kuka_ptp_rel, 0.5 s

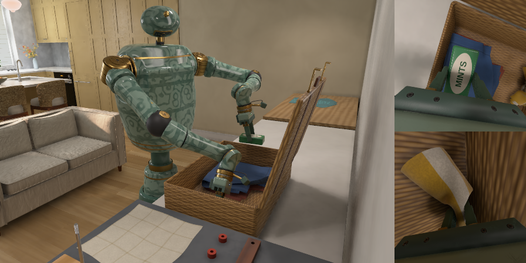R joints 62 6 -98 53 78 -104 -108, 506 -164 819, 13 -53 -84, 33 -78 54, 18. L joints 70 53 -86 126 88 -106 127, 397 224 985, 24 9 -97, 33 -94 0, 54. Torso joints 419. Base. Camera 1062 -855 1405, -65 70 -30, 73 68 -1

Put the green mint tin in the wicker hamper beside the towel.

R: PTP_REL {A1 -0.44, A2 -3.52, A3 3.11, A4 -8.06, A5 3.38, A6 -1.52, A7 6.82}
R: GRIP(14.6)
L: GRIP(41.6)
